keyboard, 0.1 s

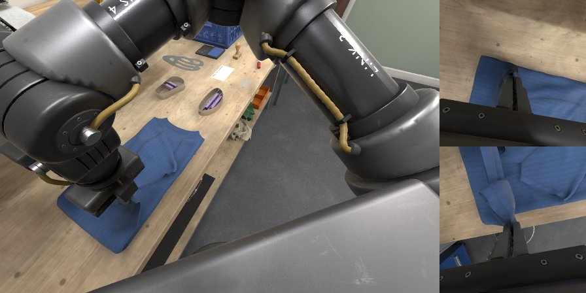R -204 380 137, -14 99 3, 47 4 88, 5. L -390 381 235, -31 94 14, 47 3 88, 4. Base. Head -17 54. Camera 687, 0 81 58, 100 0 0

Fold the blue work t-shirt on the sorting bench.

R> x5 L> a1 s1 x2
